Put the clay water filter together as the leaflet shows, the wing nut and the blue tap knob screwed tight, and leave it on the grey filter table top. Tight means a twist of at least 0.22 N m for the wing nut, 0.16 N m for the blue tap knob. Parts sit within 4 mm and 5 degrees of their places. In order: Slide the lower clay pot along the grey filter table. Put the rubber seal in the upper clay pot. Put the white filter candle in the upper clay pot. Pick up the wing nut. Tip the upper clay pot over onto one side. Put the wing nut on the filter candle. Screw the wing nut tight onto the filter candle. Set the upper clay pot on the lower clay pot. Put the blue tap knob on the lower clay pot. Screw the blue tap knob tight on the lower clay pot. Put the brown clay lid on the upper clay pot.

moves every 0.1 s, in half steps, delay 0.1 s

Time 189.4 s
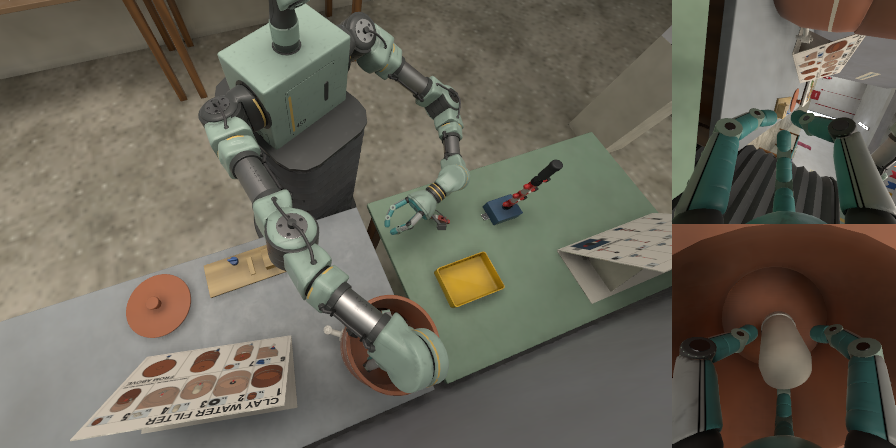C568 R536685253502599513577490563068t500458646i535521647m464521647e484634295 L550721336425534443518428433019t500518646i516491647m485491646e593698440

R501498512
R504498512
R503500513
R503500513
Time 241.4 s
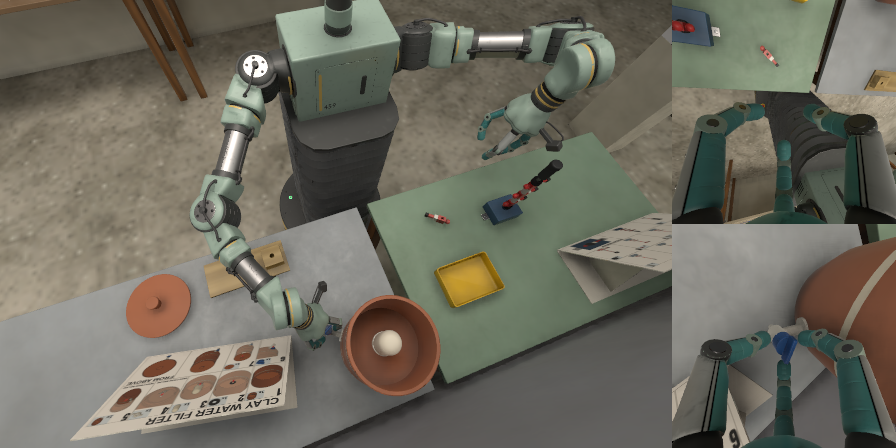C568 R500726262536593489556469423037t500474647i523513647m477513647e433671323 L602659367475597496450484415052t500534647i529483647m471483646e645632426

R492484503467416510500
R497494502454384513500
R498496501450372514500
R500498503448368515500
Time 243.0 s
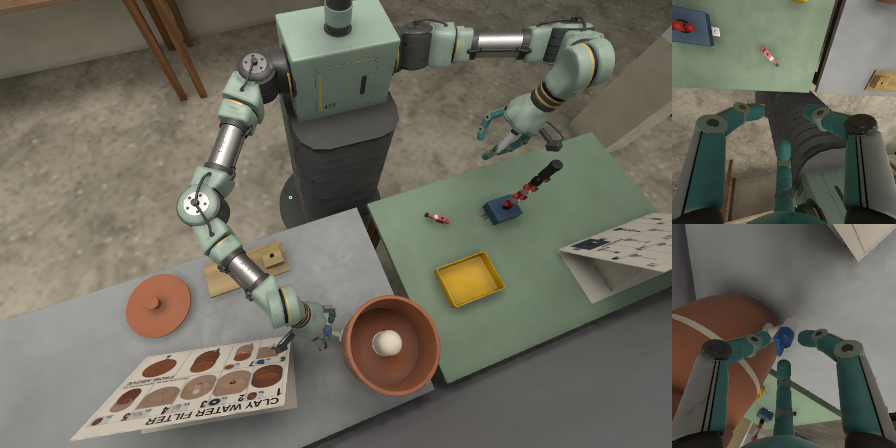C568 R499723263536593489464525590037t500474647i523513647m477513647e431662322 L602659367475597496450484415052t500534647i529483647m471483646e645632426

R500498503448368515500
R498496501448368515500
R498500501451374515500
R506514501465410510500
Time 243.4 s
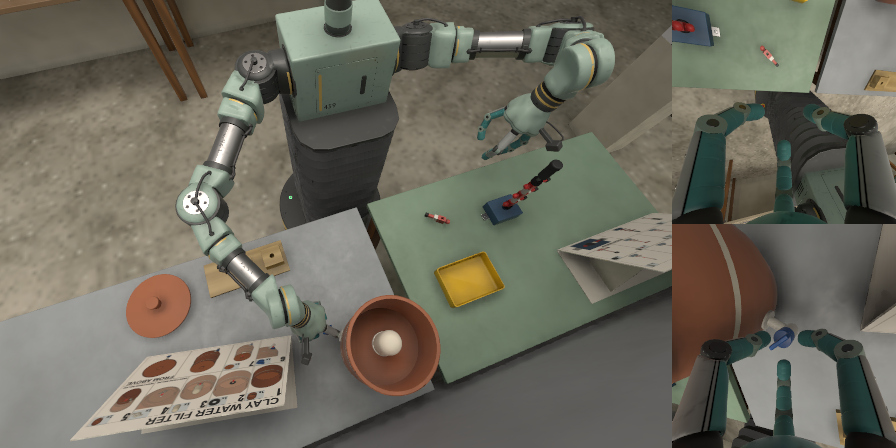C568 R499723263536593489412537529037t500474647i523513647m477513647e431660322 L602659367475597496450484415052t500534647i529483647m471483646e645632426

R512532499481452505500
R514536499
R510526500
R506512501
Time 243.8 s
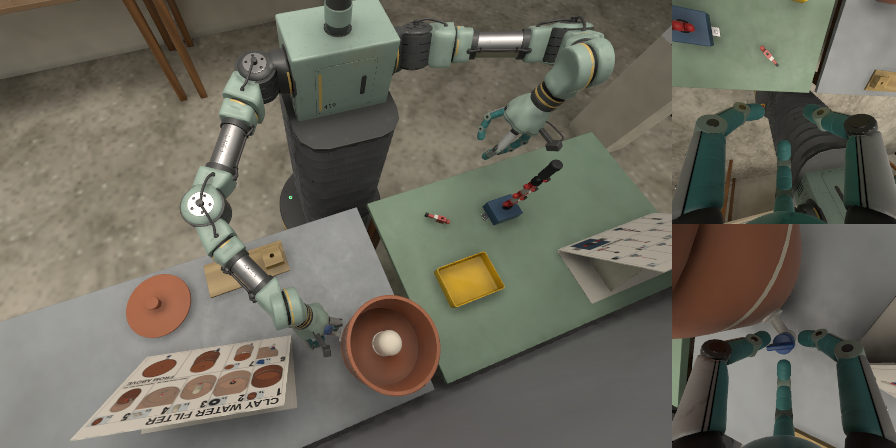C568 R500728262536593489407534487037t500474647i523513647m477513647e433662321 L602659367475597496450483415052t500534647i529483647m471483646e645632426

hold
hold
Rt500505500i495497500m504498500
Rm505497500
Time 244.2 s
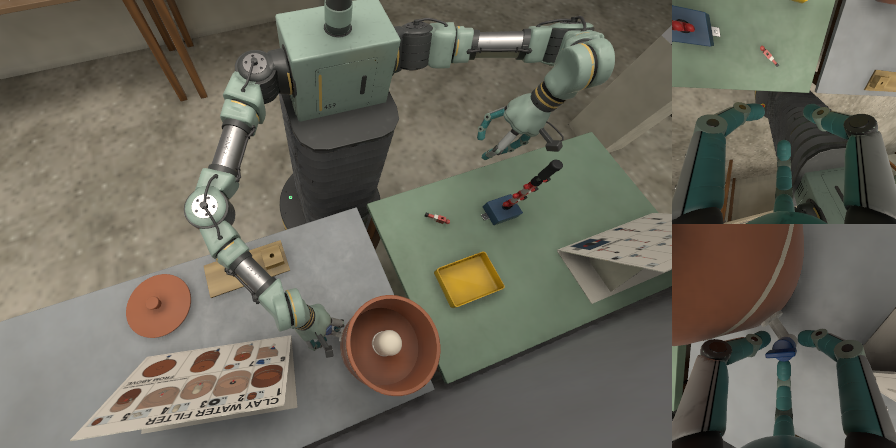C568 R501729262536593489407535487037t500474647i523513647m477513647e434663321 L602659367475597496450484415052t500534647i529483647m471483646e645632426

Rt500505500i495497500
Rt500505500i495497500m505497500
Rt500505500i495497500m505497500
Rt500501500i495497500m505497500
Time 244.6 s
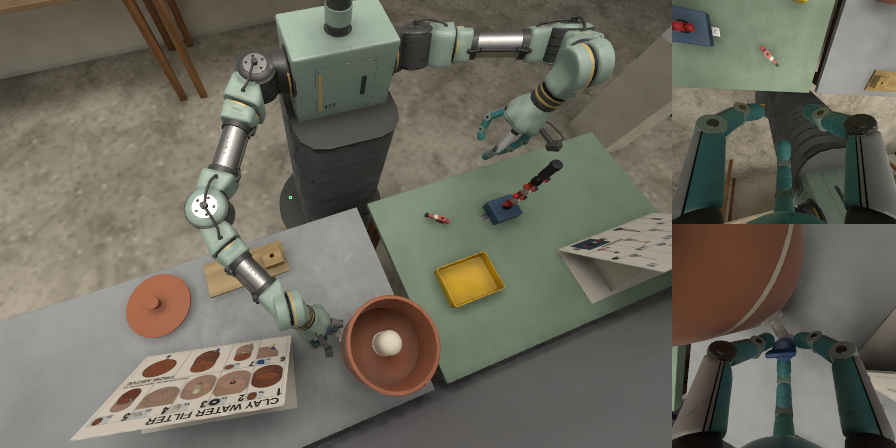C568 R501729262536593489407535487026t500479647i518510647m482510647e434663321 L602659367475597496450483415052t500534647i529483647m471483646e645632426

Rt500502499i497498499m503499499
Rt500506497i493496496m507496496
Rt500510496i489494494m510494494
Rt500511495i488494493m512493493
Rm511494494
hold
Rt500509496i489494494
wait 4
R496494501
hold
hold
R496494501516542495500
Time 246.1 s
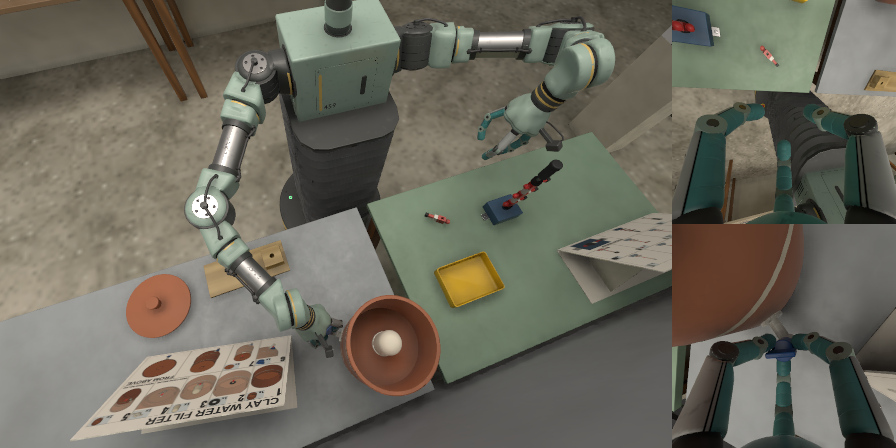C568 R501729262536593489407535487021t500481647i516509647m484509646e434663321 L602659367475597496450484415052t500534647i529483647m471483646e645632426

R496494501533586490500
R497496502546620487500
R497496502550632486500
R497496502552634485500
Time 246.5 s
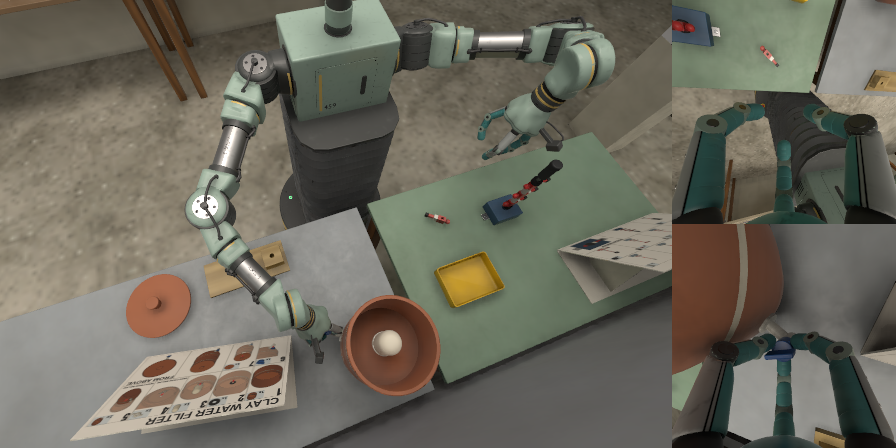C568 R501729262536593489411537526021t500481647i516508646m484509646e434663321 L602659367475597496450483415052t500534647i529483647m471483646e645632426

R497496502552634482500
R497496502550632483500t500507497i493498498m507495497
R498496504550632483500i493500498m507494496
R498496504552632485500m507491495
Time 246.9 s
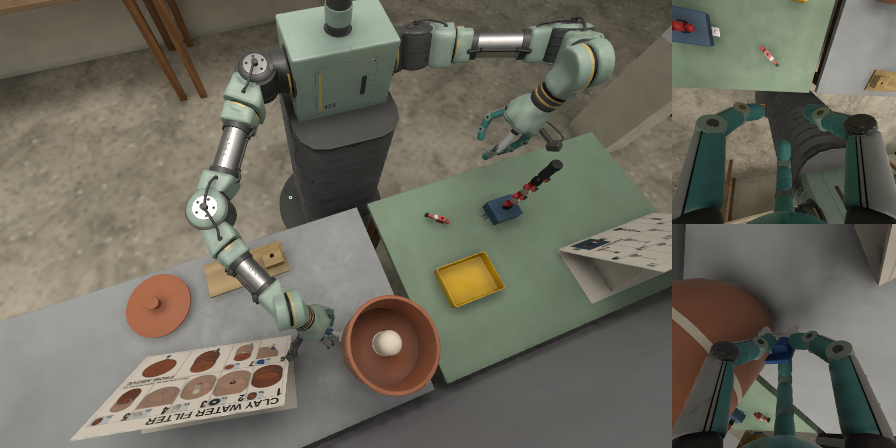C568 R501729262536593489461526589021t500481646i516505645m484511647e434665322 L602659367475597496450484415052t500534647i529483647m471483646e645632426

R501496504553634484500i492502499
R500496503553634484500i492503499m509489494
R500496503552634482500
R500496503550632483500i490501497m509489494
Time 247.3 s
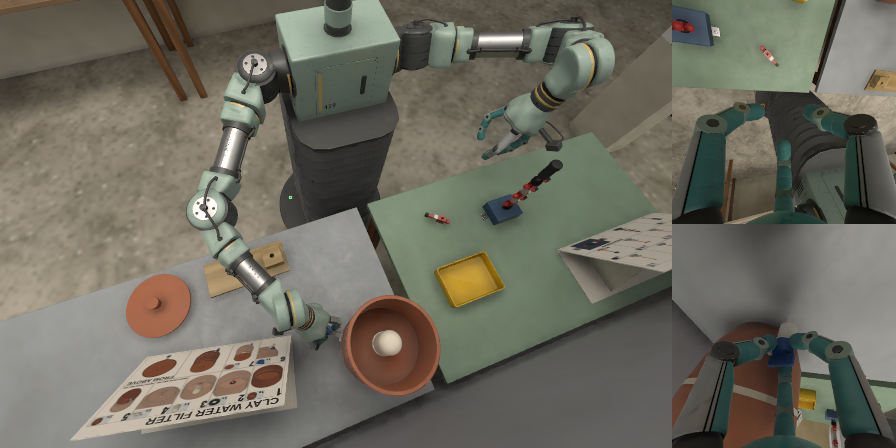C568 R501729262535593489537497593021t500483646i516507646m483512648e434666322 L602659367475597496450483415052t500534647i529483647m471483646e645632426

R500496503550632483500t500504499i491501497m508489494
R500498503552632485500m510489493
R501500502553634484500i489500496m512489493e512522503
R500500500552634485500t500505498i488499495m513490492
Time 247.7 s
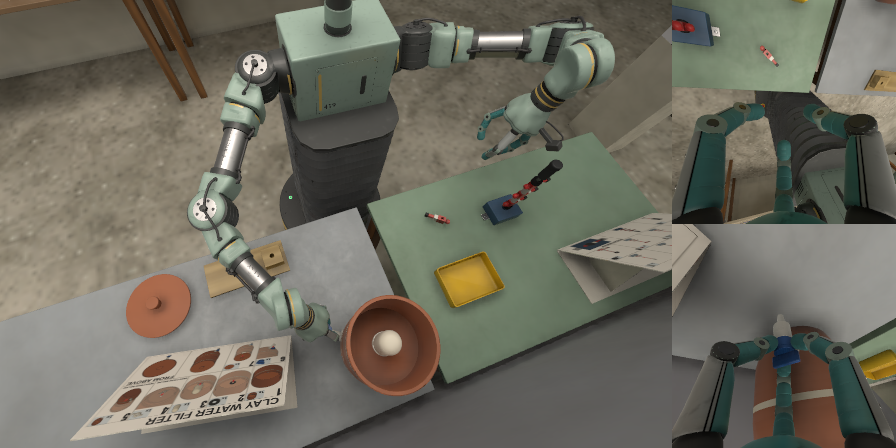C568 R501729262536593489588471537021t500483645i516509647m482510647e434668322 L602659367475597496450483415052t500534647i529483647m471483646e645632426

R500500500549626485500i487498494
R500498500534590488500t500506498i486498493m513490493
Rt500505499i484498493m512491494
hold
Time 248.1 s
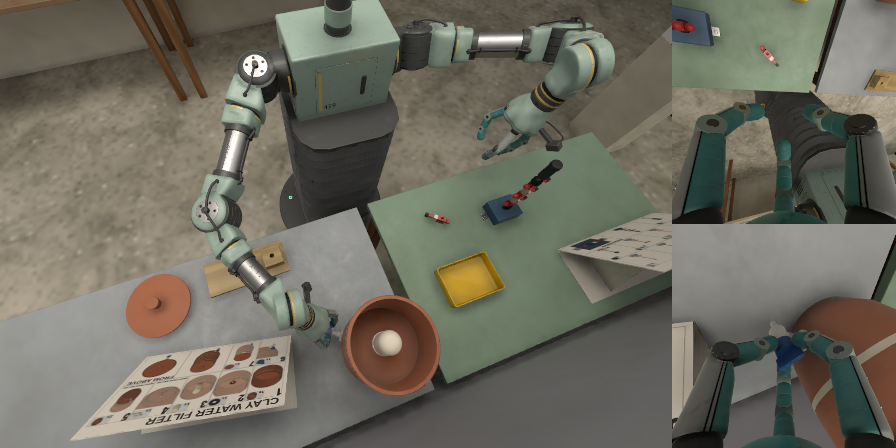C568 R501730262535593489585464462021t500484645i519509648m484510646e435672323 L602659367475597496450484415052t500534647i529483647m471483646e645632426

Ri482500492m510490494
hold
R501496502500500497500
R501496502500502497500t500513494i470495484m520484487
R501496502503508498500t500523486i459487470m532478474
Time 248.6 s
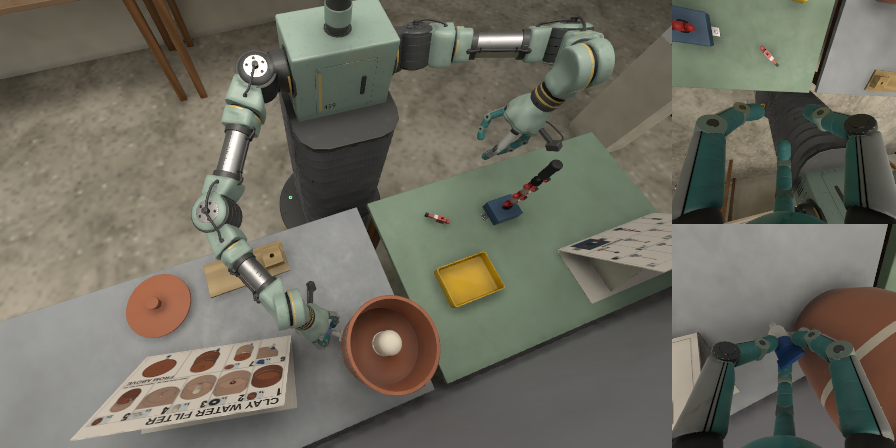C568 R501730262535593489582464455021t500484646i519508648m484510646e435672323 L602659367475597496450484415052t500534647i529483647m471483646e645632426

R501496502508520497500t500528482i454484461m537475465
R501494502515538493500
R500492500521554491500t500526484m537473465
R500492500524562489500i455486463
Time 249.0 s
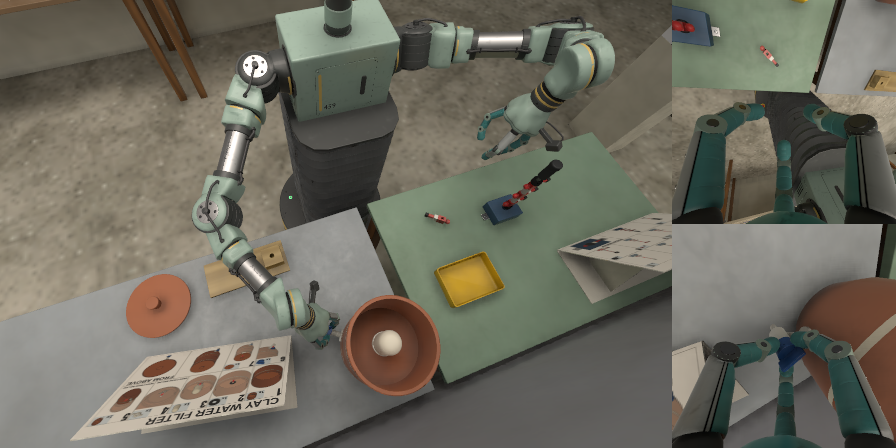C568 R501730262534593489574466443018t500486644i518507647m486512645e435672323 L602659367475597496450484415052t500534647i529483647m471483646e645632426

R500492500520554490500t500525485i454487462m535471465
R501490502514534492500
Rt501524485i452491461m531469467
R503490500
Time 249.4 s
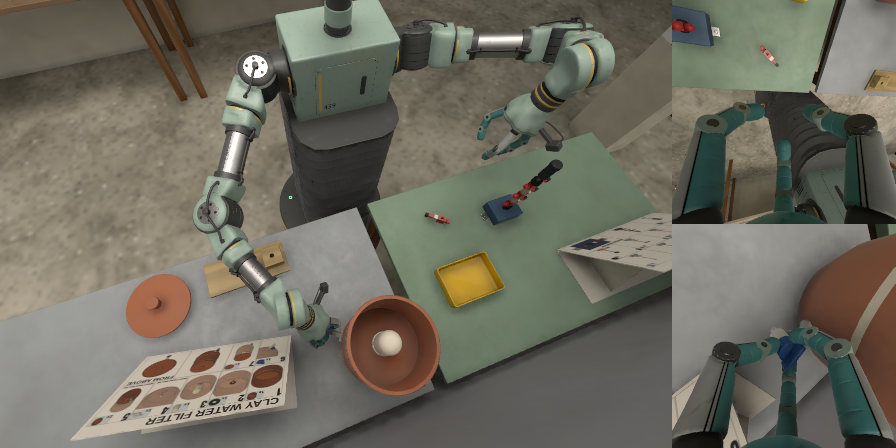C568 R500730262534593489555471421019t500487644i520503647m489514644e435673323 L601659367475597496450484415052t500534647i529483647m471483646e645632426

Rt501524486i450492460m530468468
Rt501523486i450493460m530467468
Rt501518490i456492468m527474475
Rt500506497i485495493m510490494
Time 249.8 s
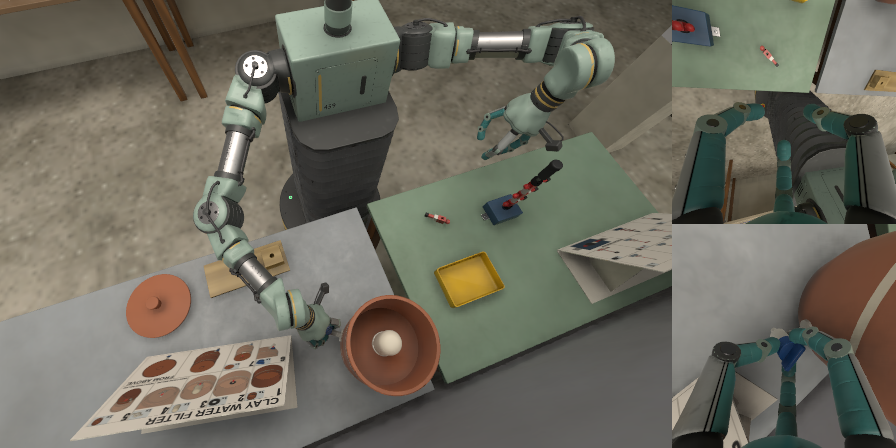C568 R500730262534593489554471421019t500487644i520504647m489513645e435673323 L601659367475597496450484415052t500534647i529483647m471483646e645632426

Rt500499500i501500500m500501500
Rt500498500i501502500m499501500
Rt500498500i501503500m497502500
Rt500498499i501503499m497502500
R500494503499500498500t500493501i503506499m492501501
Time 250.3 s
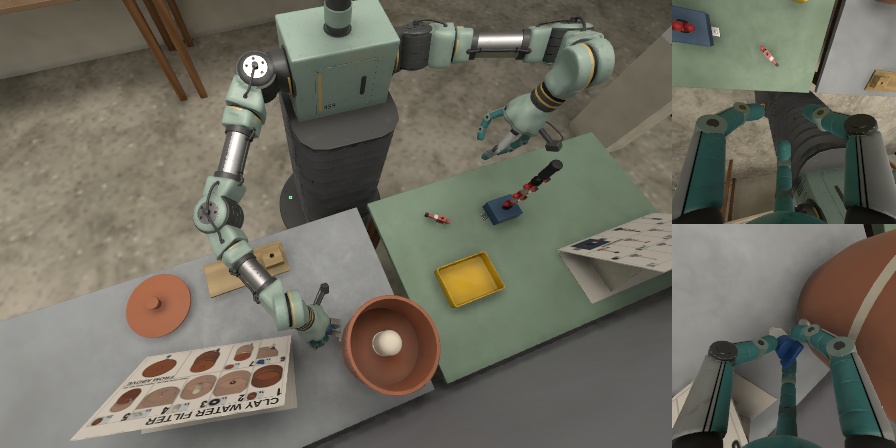C568 R501730262535593489553471421026t500482645i524504648m487515645e435673323 L601659367475597496450484415052t500534647i529483647m471483646e645632426

Rt500491501i501509498m492499501
Rt500490502i499508499m493498501
Rt500496502i498504500m496498501
Rt500500501
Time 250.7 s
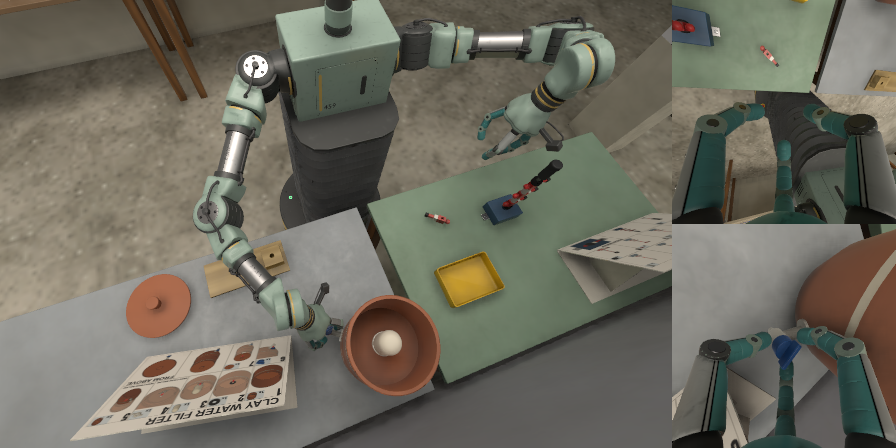C568 R501729262536593489553470421037t500474646i525512646m479515646e435673323 L602659367475597496450483415052t500534647i529483647m471483646e645632426

R497494502i499500500
R497490502i499500500
R495482504
R491476505
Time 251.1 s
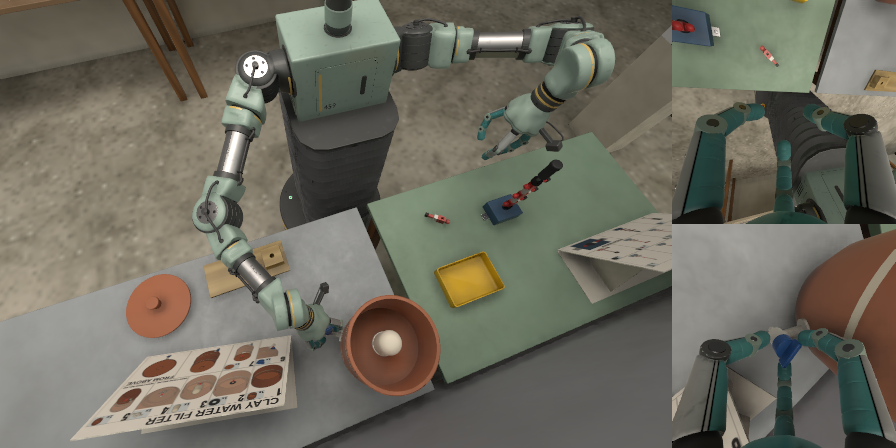C568 R501729262536593489553470421038t500473647i524513647m477514647e435673323 L602659367475597496450484415052t500534647i529483647m471483646e645632426

R488470507i499500500m500499500
R485468507497492500500
R488474504484454505500
R492486503465410510500i498499499
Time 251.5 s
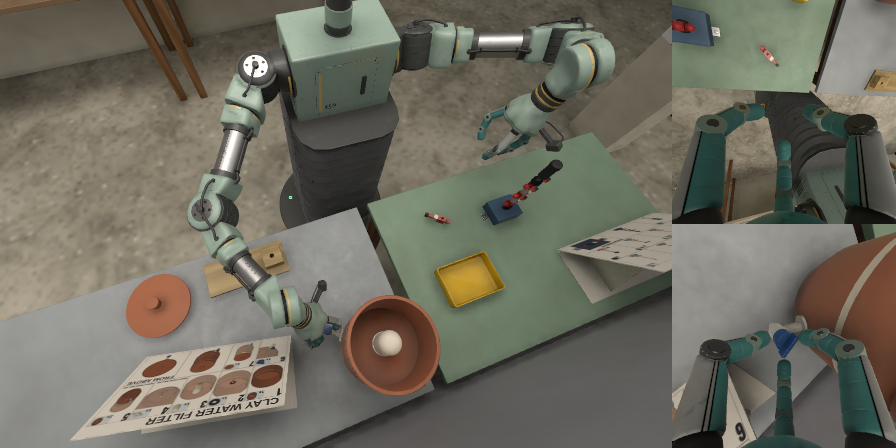C568 R499724263536593489555469422038t500473647i524514647m477513647e432671323 L602659367475597496450483415052t500534647i529483647m471483646e645632426

R498494501451376515500
R500498503447364516500
R500498503447360516500
R500500503448366515500
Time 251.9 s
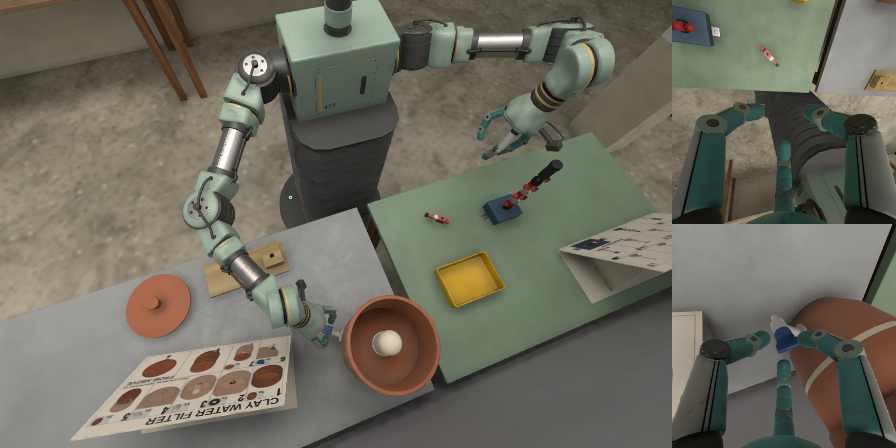C568 R499723263536593489591463484037t500473647i523513646m477513647e431668323 L602659367475597496450484415052t500534647i529483647m471483646e645632426

R504514499463404511500
R510530497479448506500
R513534497
R510526500t500504500i497498500m504498500
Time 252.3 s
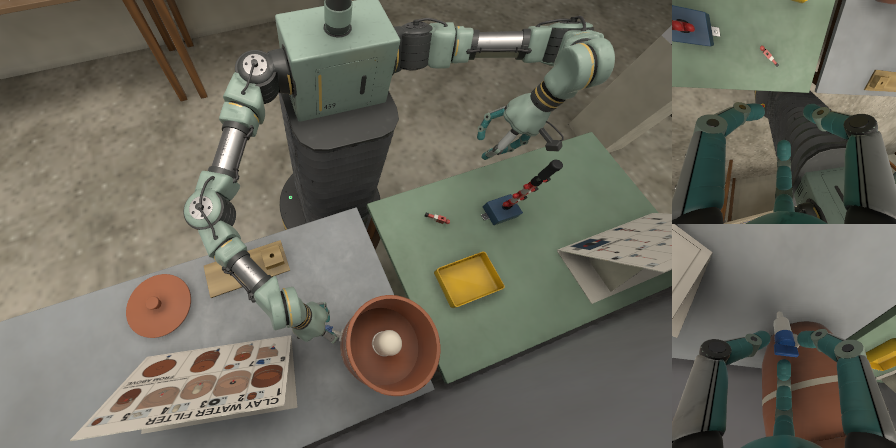C568 R500727262536593489587471539037t500473647i523513646m477513647e432667323 L601659367475597496450483415052t500534647i529483647m471483646e645632426

R504512502t500505500
Rt500505500i497498500m504497500
Rt500505500i496498500m505497500
Rt500505500
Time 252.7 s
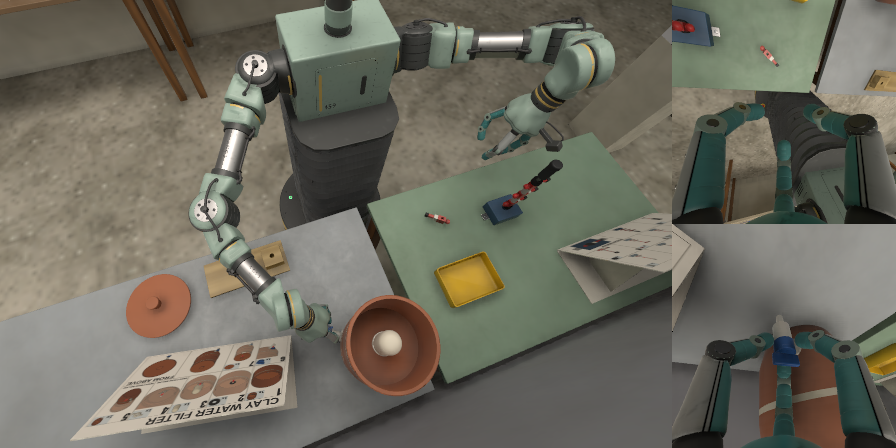C568 R501729262536593489587471539029t500478647i520511646m481511647e434669322 L602659367475597496450484415052t500534647i529483647m471483646e645632426

Rt500505500i496498501m500500499
Rt500500499i496498500m500500499
R500498503t500499499i496498500
Rt500504498i497498498m505497498
Rt500508498i493496497m509495497
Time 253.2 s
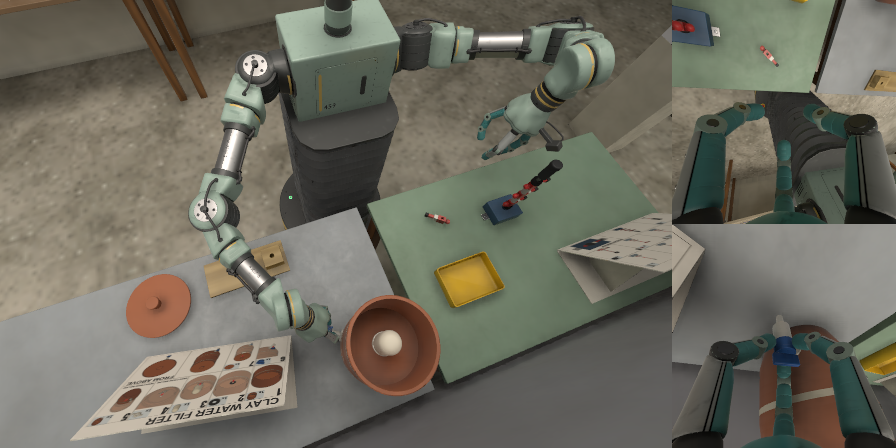C568 R501729262536593489587471539025t500480646i516509647m480511647e434669323 L602659367475597496450483415052t500534647i529483647m471483646e645632426

Rt500506499i496497498m507496498
Rt500506498i494497497m508496497
Rt500506497i493496496m509495496
Rt500507497i492496496
Rm509494496
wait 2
R500498503502506499500t500513494i485492492m517490491
R500498503505514496500t500521489i475486484m527485483
R498496501512532496500t500526485i470483478m532482477
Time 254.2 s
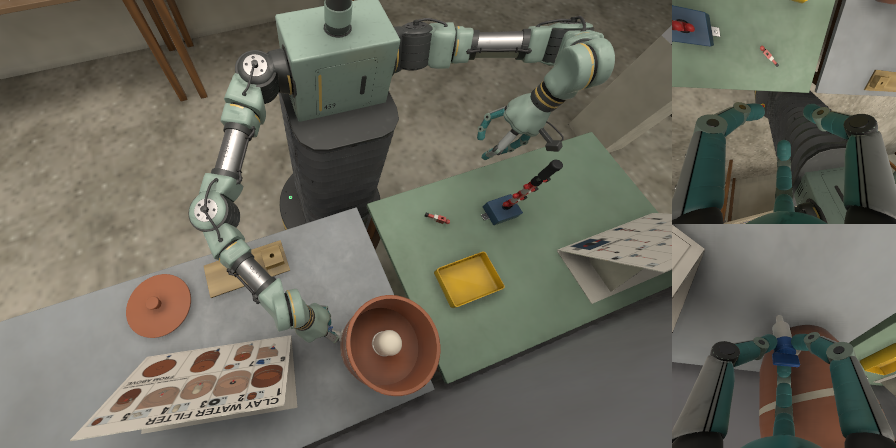C568 R501729262535593489588471538022t500482646i516509646m482510647e434669322 L602659367475597496450484415052t500534647i529483647m471483646e645632426

R498496501519550492500i470484478
R500496503524562491500t500524486m531481477
R500496503524564491500i468487478m530480477
R500496503518546494500t500526484i464487473m531476473
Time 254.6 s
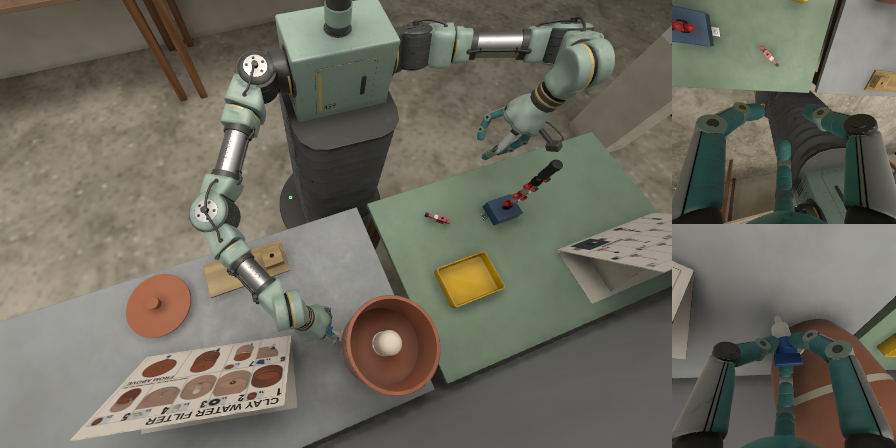C568 R501730262536593489593466514019t500485645i517505646m485513646e434670323 L602659367475597496450484415052t500534647i529483647m471483646e645632426

R501496504510526497500t500528482i459487469m532472469
Rt500529480i457488466m532470466
Ri456489466m531469467
Rt501529481i456490466m531468466
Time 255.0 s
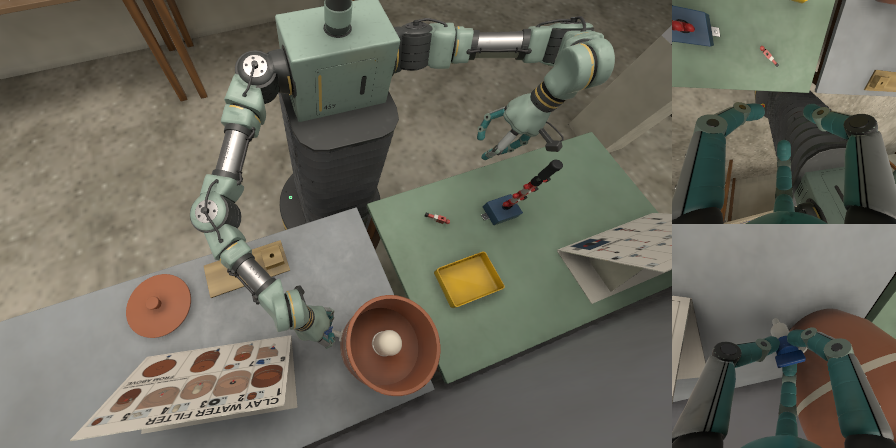C568 R501730262535593489593464492019t500486645i518503645m488515646e435670323 L601659367475597496450484415052t500534647i529483647m471483646e645632426

Rt501528481i456491466m531467466
R501494504500502497500
R501494504502508496500t501528482i455492466m531466466
R501494504506520495500
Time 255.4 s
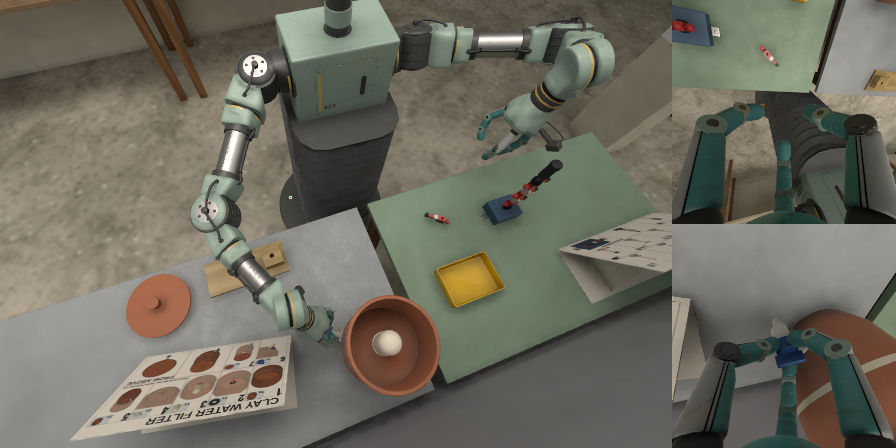C568 R501730262535593489593464491018t500486644i518503645m488515646e435670323 L601659367475597496450484415052t500534647i529483647m471483646e645632426

R502494503513538495500t501528482i455493466m531465465
R502494503519554492500t501528482i455494466m531465464
R502494503524564491500t502528482i454495466
R502494503521554491500t502528482m530464464
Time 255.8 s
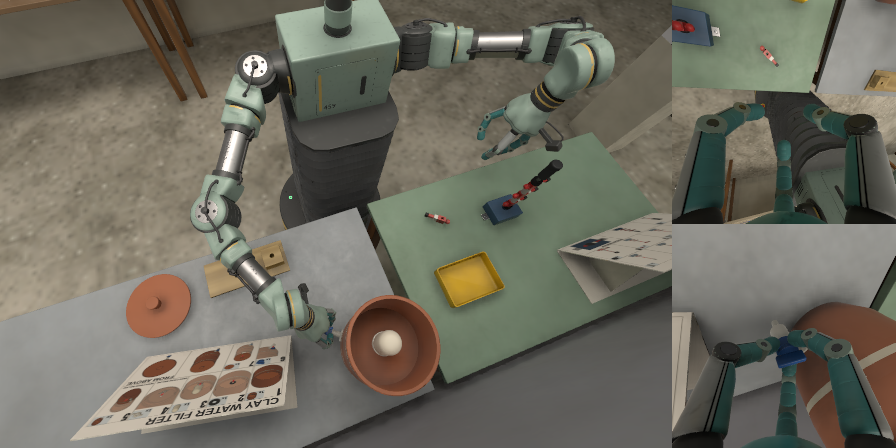C568 R501730262535593489589463473018t500486644i518503646m488515646e434671323 L601659367475597496450484415052t500534647i529483647m471483646e645632426

R504492502514534492500t502526483i453496465
R505488496503516495500t500517488i473484474m527498482
Rt500507497i494477489m522504489
R498500501t500479516i529496521m492522515
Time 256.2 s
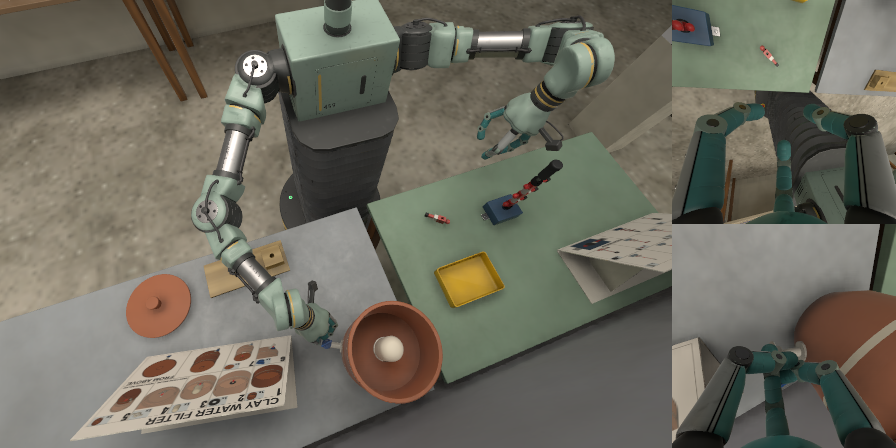C568 R501729262536593489578464450016t500509630i480510625m499484631e435672323 L602659367475597496450483415052t500534647i529483647m471483646e645632426

Rt500483515i526495520m496520513
R497498502t500487513i524494517m499518510
Rt500496506i515495510
Rt500501501i509496504m508507499
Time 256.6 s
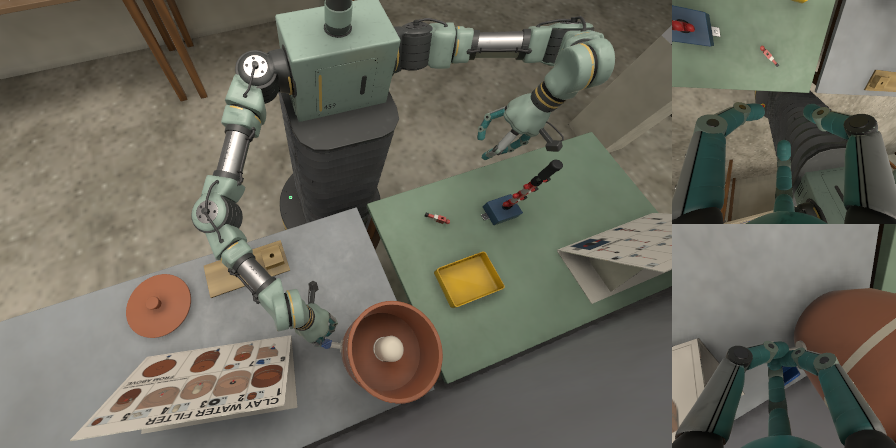C568 R501729262536593489578464449001t500496645i495506641m488496646e435672323 L602659367475597496450484415052t500534647i529483647m471483646e645632426

Rt500504499i503495501m511503497
hold
hold
R495486507t500503498
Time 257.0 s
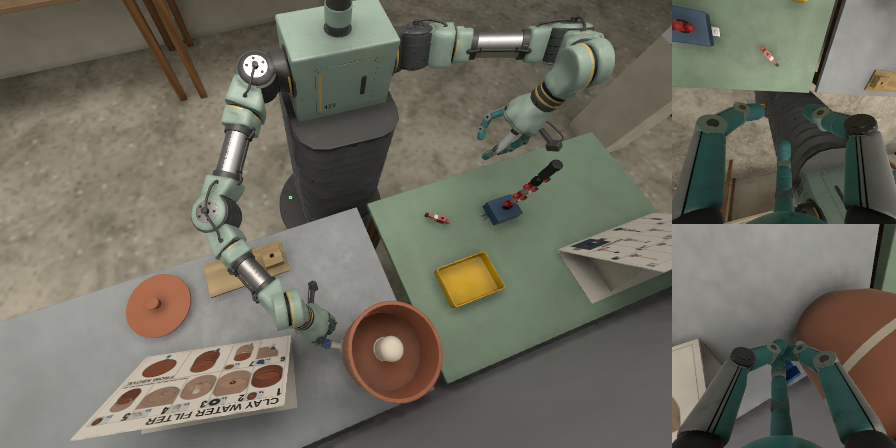C568 R501729262536593489578463449000t500496647i499507644m488498648e434672323 L602659367475597496450483415052t500534647i529483647m471483646e645632426

R489472509i503495500
R482456509498496501500t500502498
R479450506496490501500i503496500m509502497
R483456501488474504500t500496500i508499501m504505498
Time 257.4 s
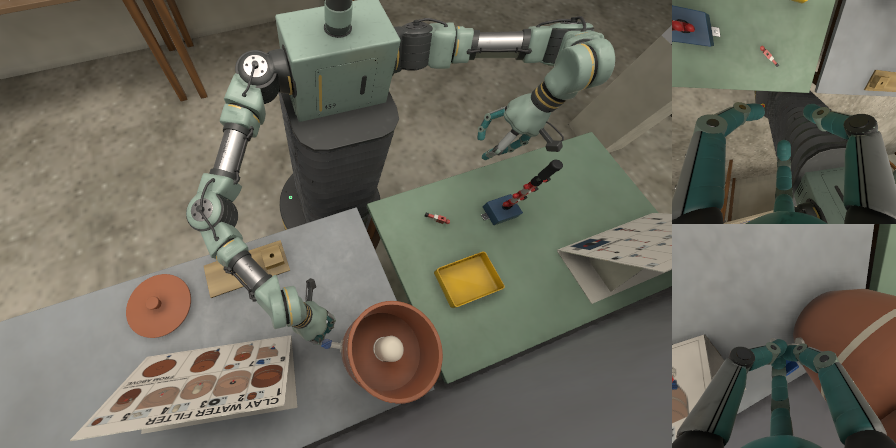C568 R499725263536593489578464450000t500495646i498507644m489498648e432671323 L602659367475597496450484415052t500534647i529483647m471483646e645632426

R488470497479456509500t500484501i517505503m494511499
R492482493470434513500t500478501i523509503m487515500
R495488491461418515500t500481500i519508502m487512500
R497492490458408518500i512504500
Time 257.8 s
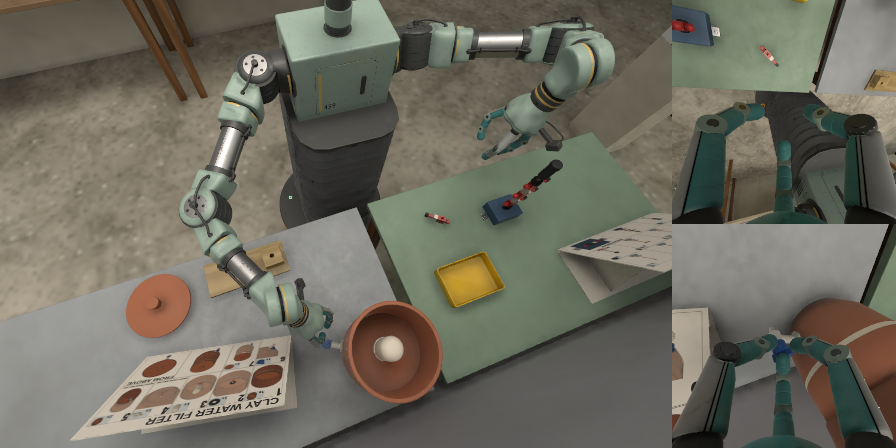C568 R497720262534593487590463478024t500479647i515512647m482509647e430666323 L602659367475597496450484415052t500534647i529483647m471483646e645632426

R499492488457404516500
R500496487458402518500t500499500m499501500
R500498484461400518500
R499498483462398520500t500501500
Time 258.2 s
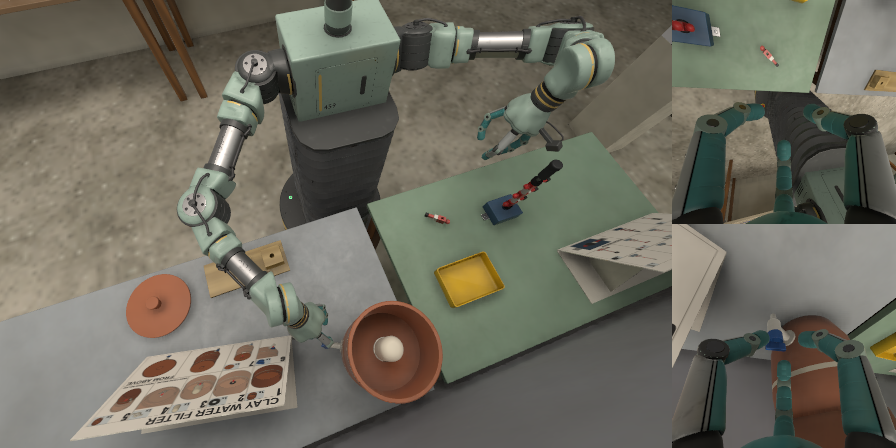C568 R497720260534593483589474537039t500472646i523514646m476514647e430664323 L602659367475597496450484415052t500534647i529483647m471483646e645632426

R499496483464398518500i500499500
R499498486464398518500
R499498488464402518500
R500496490468414515500
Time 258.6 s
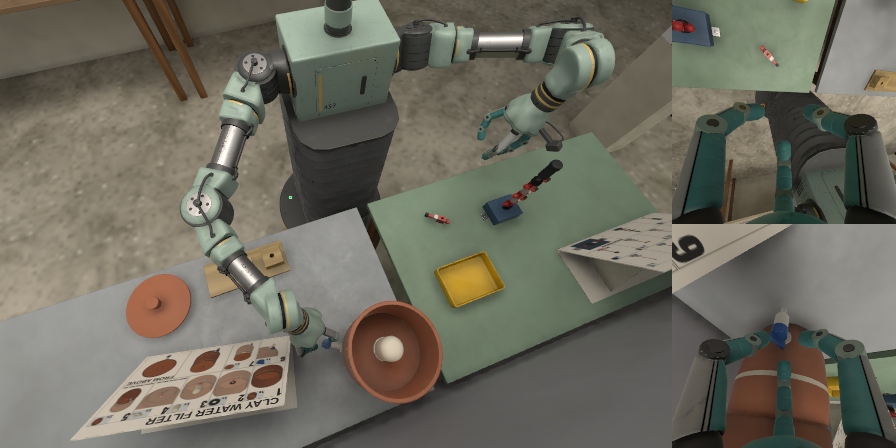C568 R497720257533593484554496584038t500473646i523514646m476514647e433662322 L602659367475597496450484415052t500534647i529483647m471483646e645632426

R498498494474432513500
R498498497485458507500
hold
R498496501
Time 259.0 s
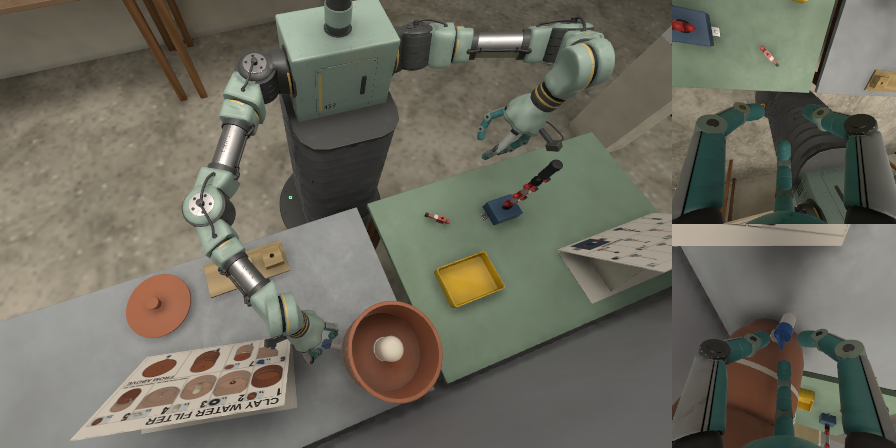C568 R497720255533593483519511598038t500473646i523513646m476514647e434661321 L602659367475597496450484415052t500534647i529483647m471483646e645632426

hold
hold
R501504502t500497500i502501500m498501499
R503512500
R508526497t500498500m498501500
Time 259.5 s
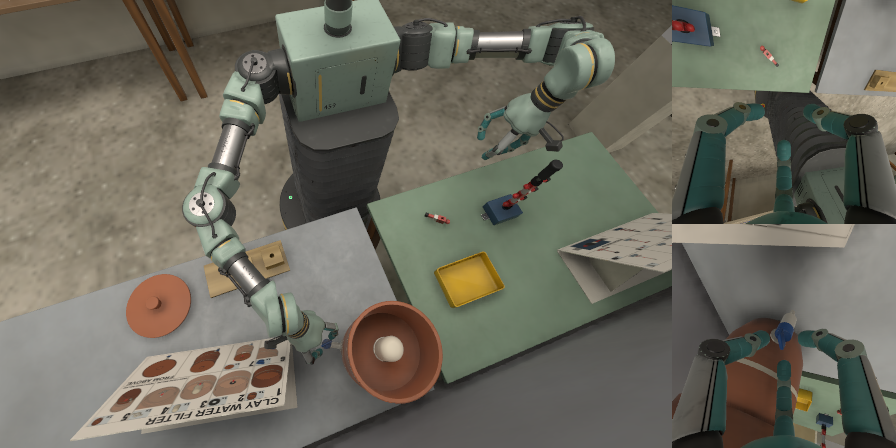C568 R498720255533593483518511598040t500472646i524514646m476514647e434660321 L602659367475597496450483415052t500534647i529483647m471483646e645632426

R511536494
R513540495
R512536496
R510524497
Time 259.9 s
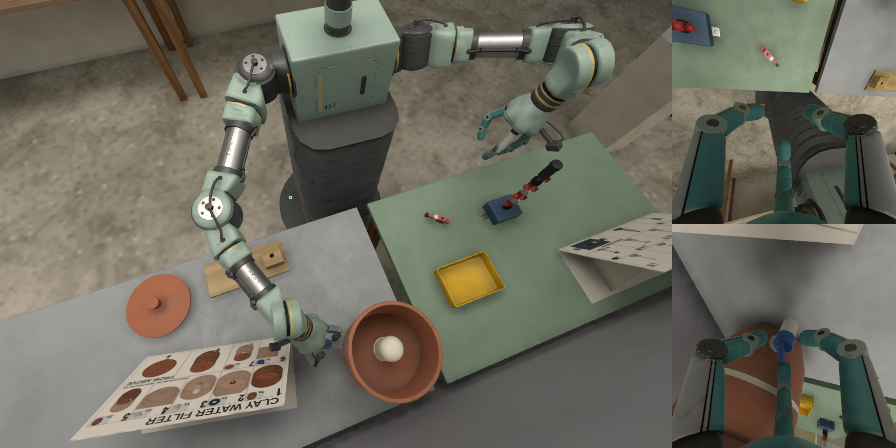C568 R500726254533593484518511598043t500470646i525514646m474515647e438664321 L602659367475597496450484415052t500534647i529483647m471483646e645632426

R506516501
hold
hold
hold
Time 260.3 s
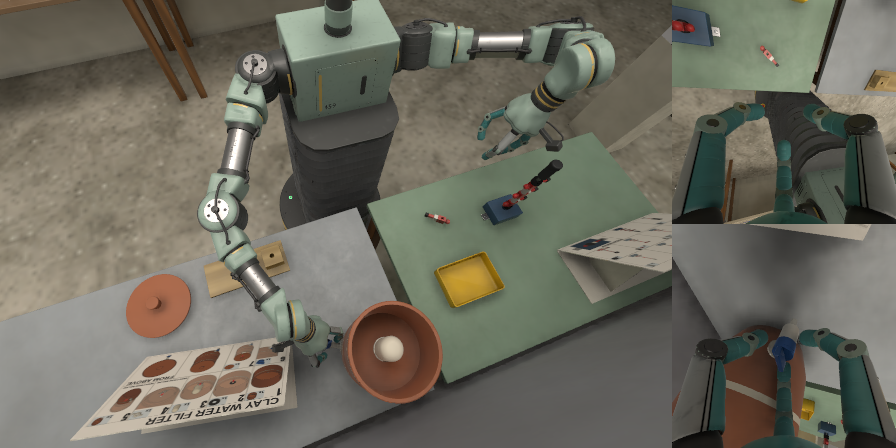C568 R501730253533593483518511598043t500470646i525514646m474515647e440666321 L602659367475597496450484415052t500534647i529483647m471483646e645632426

Rt500504500i497498500m504498500
Rt500512500i490494500m511494500
Rm511494500
Rt500503499i495497498m505497498
Rt500511494i485491491m517490490
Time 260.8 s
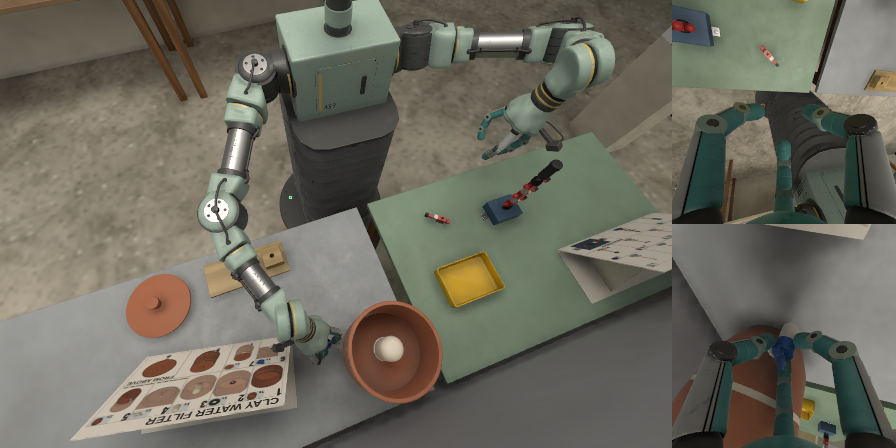C568 R501730253533593483518511598026t500480647i518510647m481512648e440666321 L602659367475597496450483415052t500534647i529483647m471483646e645632426

Rt500515491i481489487m522487485
Rt500518490i477487485m525485483
Rt500522487i473485481m530482478
R498492501499502498500t500525485i470483477m533480474
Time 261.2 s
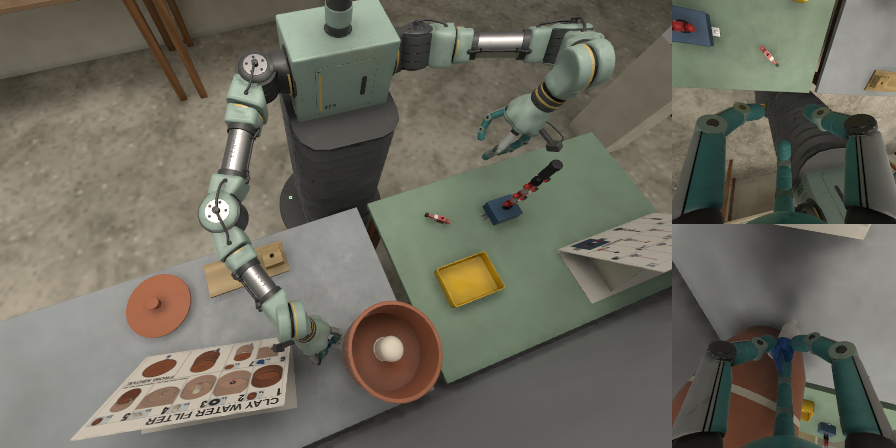C568 R501730253533593484518511598021t500482644i515509644m483511645e441666321 L602659367475597496450484415052t500534647i529483647m471483646e645632426

R498492501502510496500t500527483i467481473m535478470
R498492501506522495500
R496492501511536491500m533478470
R496492501516548488500
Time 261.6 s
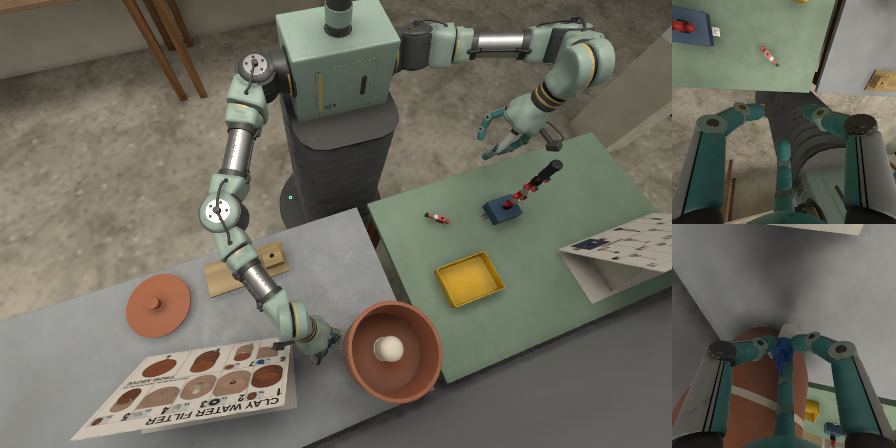C568 R501730253532593484524509597020t500482644i516508644m486511645e441666321 L602659367475597496450484415052t500534647i529483647m471483646e645632426

R496492501517554486500
R496492501519556485500i466484473m531474471
R498490501516550488500
R497490500513540487500i465488474m529470470
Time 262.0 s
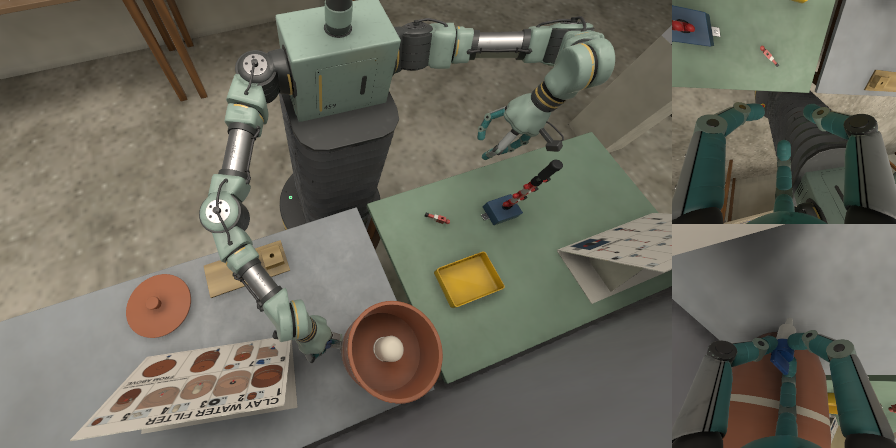C568 R501730253532593484552497585019t500483643i516504643m488516645e441666321 L602659367475597496450483415052t500534647i529483647m471483646e645632426

R497490500508526491500
R497490500i464491474m526467470
Ri464492475m525465470
hold
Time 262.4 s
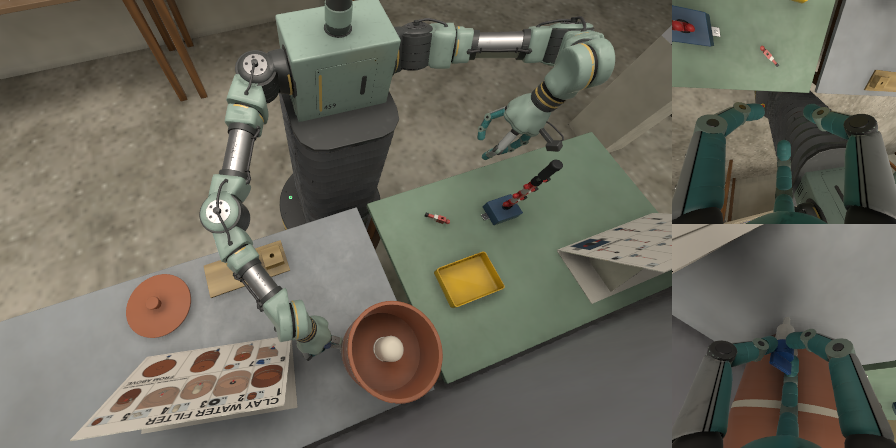C568 R501731254532593484563492577019t500483643i516502643m490517645e441667321 L602659367475597496450483415052t500534647i529483647m471483646e645632426

Rt501526484i464494475m524464469
hold
R499488498495492497500t501526483i464495475m524463468
R499488498489476499500t501526483i464496475m524462468
R499488498486468501500t500514493i479496490m518478485
Rt500501500i500499500m501501500
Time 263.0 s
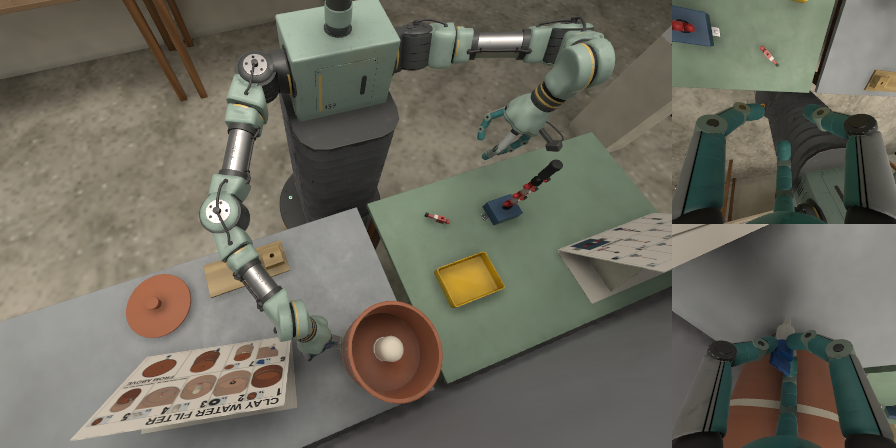C568 R501731254532593484557495582018t500483643i515504643m488515645e441667321 L602659367475597496450484415052t500534647i529483647m471483646e645632426

Rt500499500i502499500m501502500
R498490501t500497500i503499500m500502499
Rt500497500i503500500m499501499
Ri501500499
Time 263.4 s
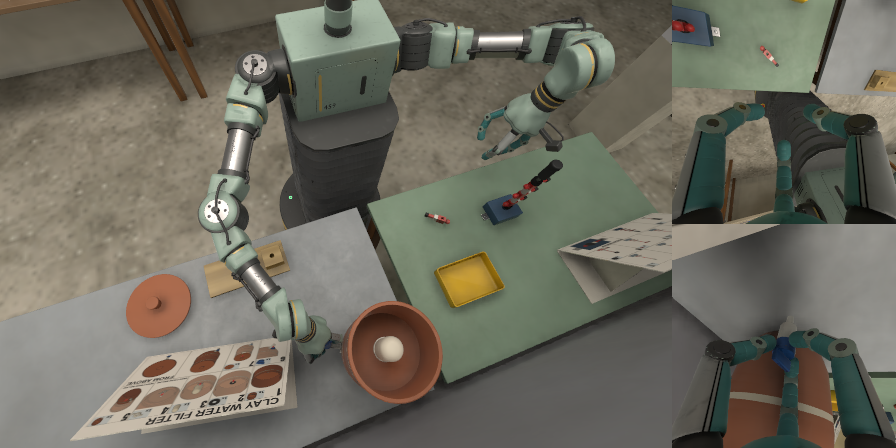C568 R501730253533593483551498586026t500480644i519504644m487520646e441666321 L602659367475597496450484415052t500534647i529483647m471483646e645632426

Rm499499499
Rt500501500
hold
Rm500499499
hold
R498496504502504499500m501498499
R495488504508518497500
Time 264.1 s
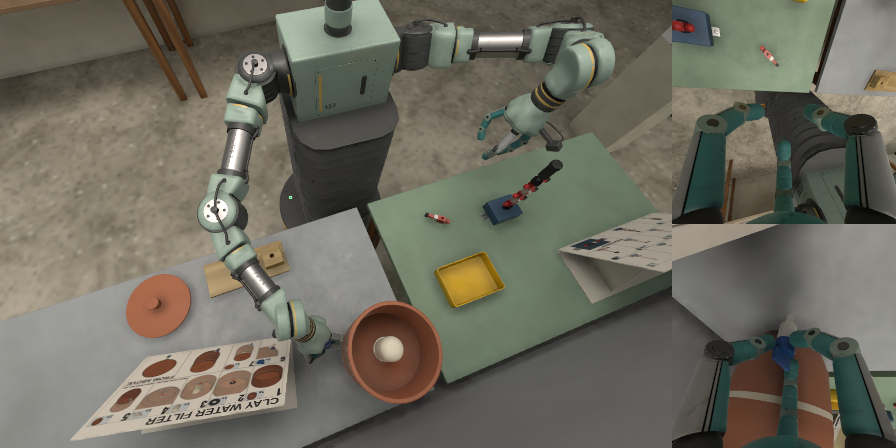C568 R501729253533593483551498586027t500480644i520504643m485520645e440666321 L602659367475597496450484415052t500534647i529483647m471483646e645632426

R492478506515538493500
R486460508517546492500t500500499
R477442513514542492500
R475438514509528495500t500503498m502496499
